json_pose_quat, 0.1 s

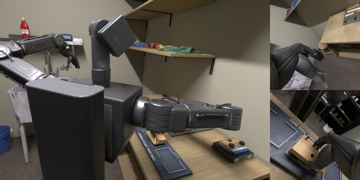R 371 -169 59, 0 0 -100, -65 76 0, 41, tips 12 11 105, 20 65 105, 5 65 105, -9 36 47, -18 35 43. L 379 449 375, 0 0 -100, -100 0 0, 81, tips 13 10 103, 18 -89 104, 3 -90 105, -11 -90 102, -24 -88 86. Base. Camera -364 -287 559, 89 34 -31, 37 -93 6
{"right": {"position": [0.371, -0.169, 0.059], "rotation": [0.001, -0.344, 0.939, 0.000], "gripper": 0.041, "thumb": [0.012, 0.011, 0.105], "index": [0.020, 0.065, 0.105], "middle": [0.005, 0.065, 0.105], "ring": [-0.009, 0.036, 0.047], "little": [-0.018, 0.035, 0.043]}, "left": {"position": [0.379, 0.449, 0.375], "rotation": [0.001, 0.707, -0.707, 0.000], "gripper": 0.081, "thumb": [0.013, 0.010, 0.103], "index": [0.018, -0.089, 0.104], "middle": [0.003, -0.090, 0.105], "ring": [-0.011, -0.090, 0.102], "little": [-0.024, -0.088, 0.086]}, "base": [0.000, 0.000, 0.000]}

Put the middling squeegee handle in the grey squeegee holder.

{"right": {"position": [0.371, -0.169, 0.053], "rotation": [0.004, -0.348, 0.937, 0.003], "gripper": 0.026, "thumb": [0.013, 0.030, 0.101], "index": [0.019, 0.055, 0.104], "middle": [0.005, 0.055, 0.102], "ring": [-0.009, 0.035, 0.047]}}
